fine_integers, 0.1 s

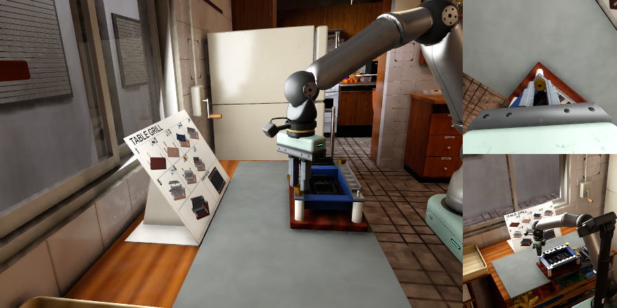R 532 172 127, 0 0 -100, 71 -71 0, 23. Base. Camera 568 865 410, 17 -94 -29, -98 -17 -5
53237,17203,12656,29028,11984,35,2251,0,0,0

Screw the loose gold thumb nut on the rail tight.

53241,17203,12560,31024,4853,34,1258,-16,-2,0
